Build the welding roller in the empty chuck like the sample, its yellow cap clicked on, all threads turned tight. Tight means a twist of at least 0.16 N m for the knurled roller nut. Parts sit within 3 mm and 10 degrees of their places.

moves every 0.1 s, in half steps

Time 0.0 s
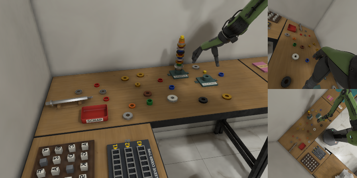C535 R589626488500600500409500541096t515488623i521606624m504606625r487607622e663527496

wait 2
Ri501500500r500489501
Ri502500500m501500500r500458494
Ri502500500m502500500r502437467
Rm502500500r503449447
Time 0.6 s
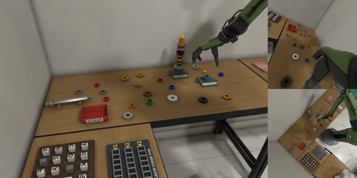C535 R589626488500600500409500541096t515488623i523605624m505606625r488563614e663527496

Rr502477457
Rr501496479
Rr500499493
Rr500500495
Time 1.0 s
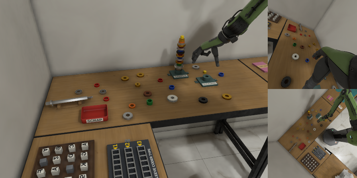C535 R589626488500600500409500541096t515488623i523606624m506606625r490539570e663527496

Rr500501496 B503500495
B511500483
B521499465
B531499449
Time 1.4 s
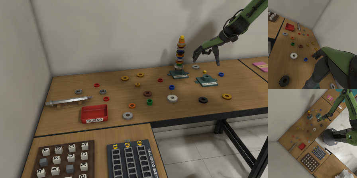C535 R592626492500600500411500545096t515488623i523606624m506606625r490540566e665527496

B538498439
R500502503 B543497432
B544497430
B542498435
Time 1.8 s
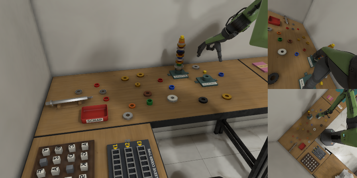C535 R599626504500600500420500560096t515488623i523606624m506606625r490540566e674527496

B536498443
B529498452
B519499468
B508499488
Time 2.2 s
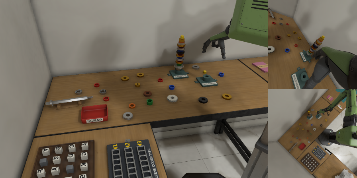C535 R608626515500600500430500572096t515488623i523606624m506606625r490540566e680527494

R500496497 B501500501
B499500509
B500500516
B500500522
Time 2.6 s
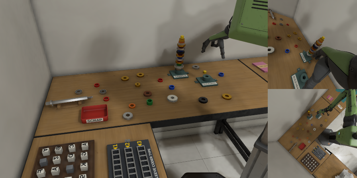C535 R606626515500600500429500571096t515488623i523606624m506606625r490540566e677527496

B500500527
R497500500 B500500533
B500500539
B500500545
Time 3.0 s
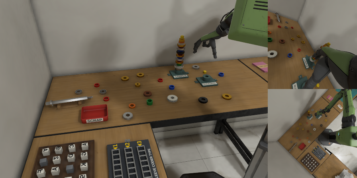C535 R596626515500600500424500565096t515488623i523606624m506606625r490540566e667527503

B500500551
B500500556
B500500560
B500500564
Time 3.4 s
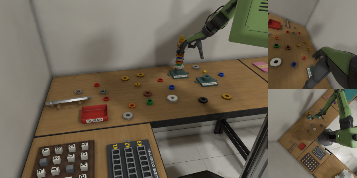C535 R574626512500600500414500550096t515488623i523606624m506606625r490540566e648527512

R499498498 B500500569
B500500573
B500500576
B500499579
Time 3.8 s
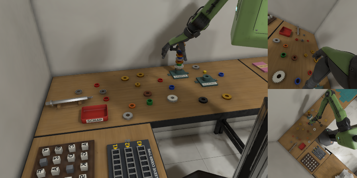C535 R549626503500600500405500531096t515488623i523606624m506606625r490540566e621527519

B500499581
B500499584
B500499585
B500499587
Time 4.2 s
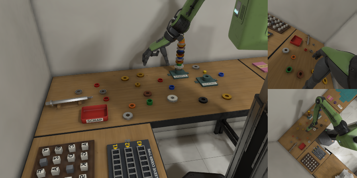C535 R523626486500600500400500507096t515488623i523606624m506606625r490540566e589526519

B500499588
B501499588
B501499587
B500499587
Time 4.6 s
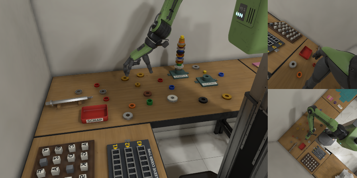C535 R504626466500600500401500484096t515488623i523606624m506606625r490540566e557526511

B500499586
B500499584
B501499581
B501499578
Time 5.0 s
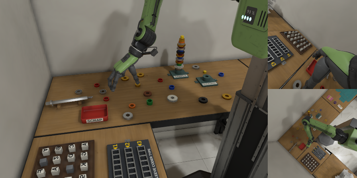C535 R488626439500600500408500460096t515488623i523606624m506606625r490540566e529526496

B501499576
B500499573
B500499568
B501499563
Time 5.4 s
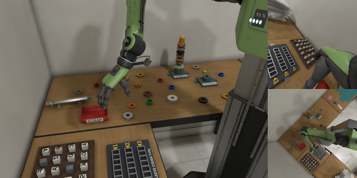C535 R480626409500600500421500439096t515488623i523606624m506606625r490540566e508526477

B501499558
B501499554
B500499549
B500499544
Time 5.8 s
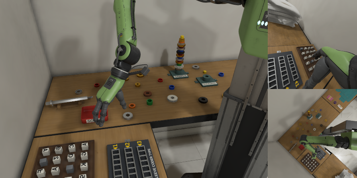C535 R479626388500600500432500427096t515488623i523606624m506606625r490540566e495526460

R501500502 B501499538
B501499531
B501499526
B500499520
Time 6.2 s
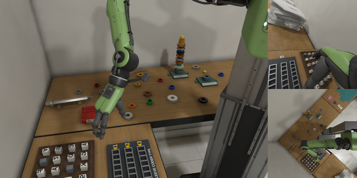C535 R480626376500600500439500420096t515488623i523606624m506606625r490540566e488527450

B500499513
R501500502 B500499506
hold
hold
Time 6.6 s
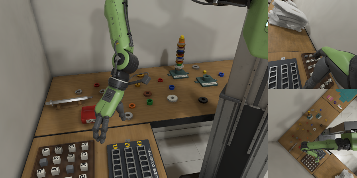C535 R480626373500600500441500419096t515488623i523606624m506606625r490540566e487527447

hold
hold
hold
R486500508501510504500t500505501i500492501m500495500 B500500500
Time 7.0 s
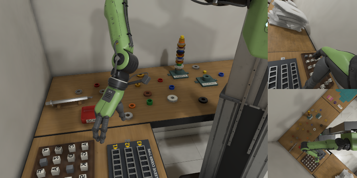C535 R480626374500600500441500419096t515488623i523605624m506606625r490540566e487527447

R470502520503522510500t500512501i500485501m500488500
R460504530504530512500i501486501m500488500
R454502535505532514500t500513500i501489500m500488500
R452502539505534514500t500513500i500489500m500488500
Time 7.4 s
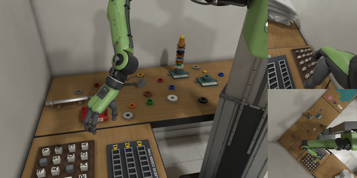C535 R470627380491599504425496434072t515503624i524588626m506591625r490540566e490530450

R453500538504534515500t500514500i500489500m500488500
R455498539505534516500t500513500i500489500m500488500
R454496542505536516500t500511500i500489500m500488500
R453494543504536515500t500509500i500494500m500490500
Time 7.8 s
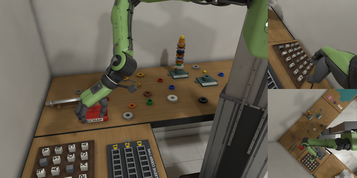C535 R460626389482598510411488455041t515518624i524573626m506576625r490540566e494536455

R453494543504534515500t500502500i500496500m500495500
R451492542504534515500t500502500m500497500
R454492545504536515500t500502499i500497499m500498499
R452490546504536515500t501512497i499493498m500493498r500500498
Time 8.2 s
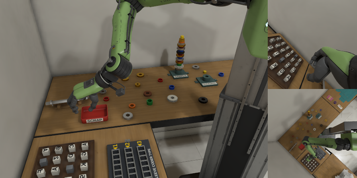C535 R451625398476596517405481476035t515521624i524571625m506571625r490540566e497541457

R454488545504536515500t500502500i500499500m500498500r501500500
R454486545504534515500t500508499i500497500m500496499r500500498
R453486548504534515500t499495502i500504501m500504501r500500501
R455484549504536515500
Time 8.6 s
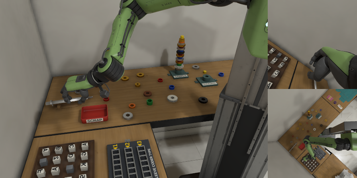C535 R440622410472592527405470503028t515526624i523569625m506569625r490540565e500548457

R456482548504536515500
R457482550504534515500
R456480551504536515500
R457478553502536513500
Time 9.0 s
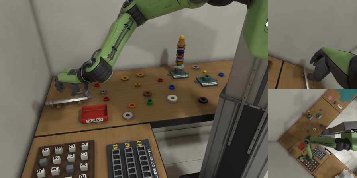C535 R431619421471588537412460527033t515523625i523571625m506571625r490540566e501553455

R459478551504536512500
R460476553504536512500
R461474555502536513500
R462472556502536513500
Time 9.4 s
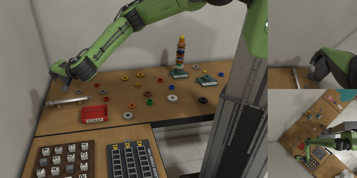C535 R422614432475585546426452548033t515523625i523571625m506571625r490540566e500557451

R465472557501536512500
R468470557501536512500
R469468559501536512500
R470464563498536511500
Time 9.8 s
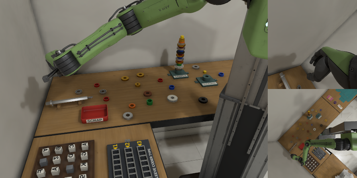C535 R415608445481584552446448565033t515523625i523571625m506571625r490540566e497559446

R471460565498536511500
R472456566498536511500
R478456567497534512500
R484460562496530511500
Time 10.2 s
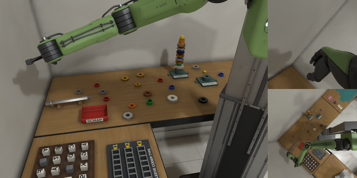C535 R410599459488584553469446578033t515523625i523571625m506571625r490540566e492557441

R489464556497526510500
R494472545498520507500
R497480530496514505500
R499490516
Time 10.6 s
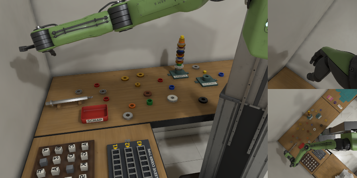C535 R409594467492585552482447583033t515523625i523571625m506571625r490540566e489553438

R501496504
hold
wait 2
R502504499
R502512499500500500500e500512500
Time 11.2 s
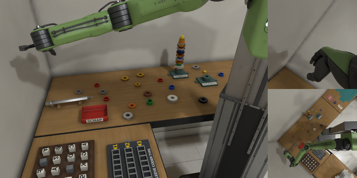C535 R409594468492585553482447583033t515523625i523571625m506571625r490540566e489553438

R502522499e500524500
R500532500e500534500
R500538500e500538500
R500546500e500542500
